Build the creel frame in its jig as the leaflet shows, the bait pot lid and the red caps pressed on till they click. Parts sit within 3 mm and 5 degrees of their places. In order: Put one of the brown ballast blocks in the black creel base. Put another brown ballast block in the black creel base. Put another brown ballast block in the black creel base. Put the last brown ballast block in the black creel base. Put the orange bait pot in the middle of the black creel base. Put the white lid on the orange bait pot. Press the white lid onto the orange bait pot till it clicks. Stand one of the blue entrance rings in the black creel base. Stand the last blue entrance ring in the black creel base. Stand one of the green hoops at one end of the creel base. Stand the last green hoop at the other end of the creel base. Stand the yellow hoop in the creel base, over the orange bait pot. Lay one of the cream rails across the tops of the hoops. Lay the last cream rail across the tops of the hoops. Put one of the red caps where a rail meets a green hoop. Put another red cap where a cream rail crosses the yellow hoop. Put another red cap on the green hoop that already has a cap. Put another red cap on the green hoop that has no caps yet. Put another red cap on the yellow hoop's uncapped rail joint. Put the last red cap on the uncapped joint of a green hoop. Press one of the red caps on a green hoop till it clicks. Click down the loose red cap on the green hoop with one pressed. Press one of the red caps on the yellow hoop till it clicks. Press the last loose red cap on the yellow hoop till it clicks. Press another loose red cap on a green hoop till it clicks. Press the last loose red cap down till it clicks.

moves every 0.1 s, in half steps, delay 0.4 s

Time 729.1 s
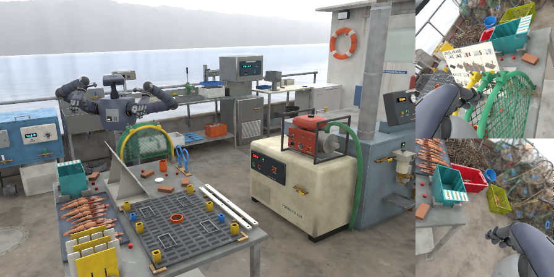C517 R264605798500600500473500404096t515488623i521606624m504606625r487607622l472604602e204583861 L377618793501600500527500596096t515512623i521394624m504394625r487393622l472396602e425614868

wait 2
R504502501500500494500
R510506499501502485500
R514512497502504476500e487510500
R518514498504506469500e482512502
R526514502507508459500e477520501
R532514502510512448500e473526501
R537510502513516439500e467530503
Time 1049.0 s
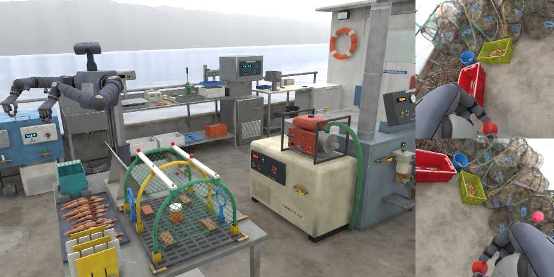C517 R164602759500600500458500409006t515531624i515560626m507544568r490541560l479540555e157559859 L247604710500600500548500588006t516468624i516440625m506455564r490458558l479459552e333578705

R502498506 B464501461
L501498504 B460502457
B457502454
B454502452
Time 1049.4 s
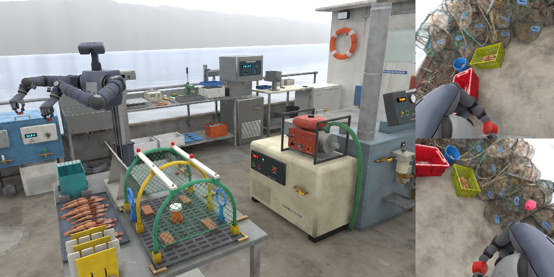C517 R165602781500600500450500413006t515531624i515560626m507544568r490541560l479540555e166559880 L242604725500600500556500583006t516468624i516440625m506455564r490458558l479459552e328578712

B451502449
B448503444
B446503441
R503498503 B443503440
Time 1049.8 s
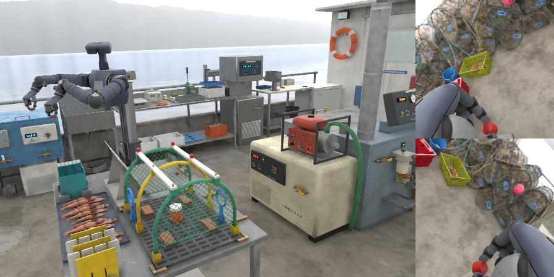C517 R169602814500600500439500421006t515531624i515560626m507544568r490541560l479540555e183559911 L238603748500600500567500575006t516468624i516440625m506455564r490458558l479459552e322578723

B441504438
L503500501 B438504434
B436504432
B434505431
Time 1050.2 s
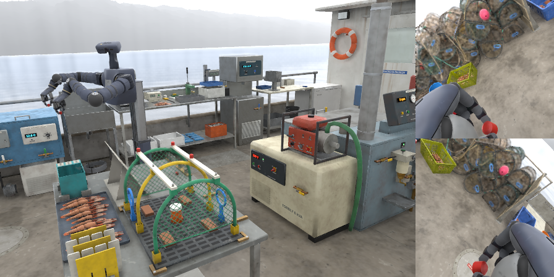C517 R181602855500600500427500432006t515531624i515560626m507544568r490541560l479540555e210559947 L238604778500600500578500562006t516468624i516440625m506455564r490458558l479459552e316578739

B432505428
L504498499 B431505428
B429505426
B428506424
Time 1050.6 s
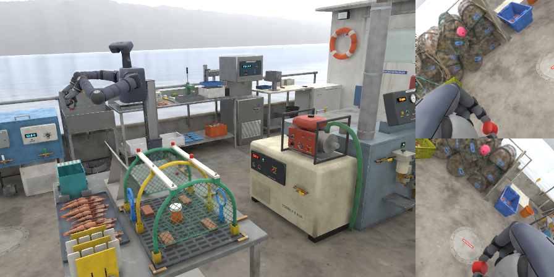C517 R205602901500600500414500449006t515531624i515560626m507544568r490541560l479540555e251559984 L245604814500600500589500545006t516468624i516440625m506455564r490458558l479459552e313578759

B427506423
R504498499 Lt500494498 B426506423
B425506422
B425506421
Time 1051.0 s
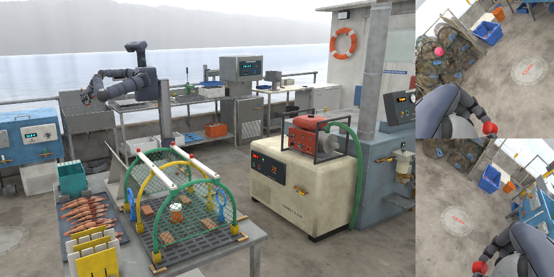C517 R241602945500600500405500469006t515531624i515560626m507544568r490541560l479540555e305559999 L260604851500600500597500523006t516468624i516440625m506455564r490458558l479459552e314578781

B425506421
B425507421
B425507420
B425507422
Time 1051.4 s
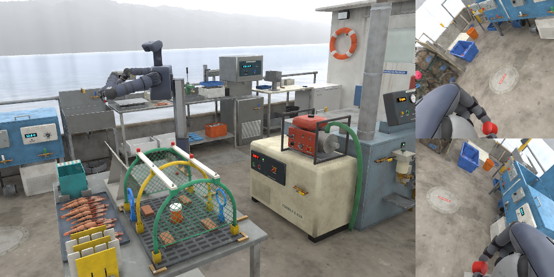C517 R291602981500600500400500494006t515531624i515560626m507544568r490541560l479540555e369559999 L286604885500600500600500499006t516469624i516440625m506455564r490458558l479459552e321578805

B425506424
B426506425
B427506426
B428506427
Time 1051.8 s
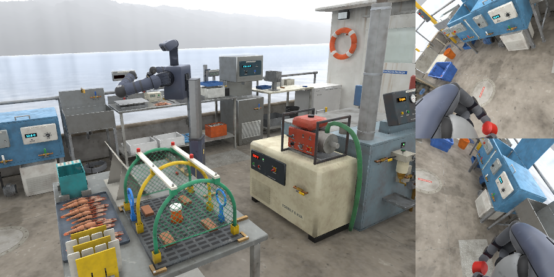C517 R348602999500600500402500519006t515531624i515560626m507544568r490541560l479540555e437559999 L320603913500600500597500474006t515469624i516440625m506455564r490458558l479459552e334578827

B429505429
B430505431
B432505431
B434505433
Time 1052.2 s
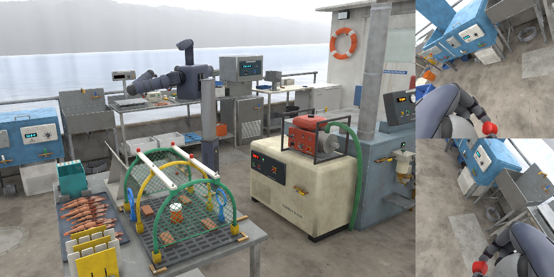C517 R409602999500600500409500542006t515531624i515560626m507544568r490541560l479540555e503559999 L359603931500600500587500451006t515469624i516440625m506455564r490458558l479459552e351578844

R497498497 B436504436
B438504439
B440503440
B442503443
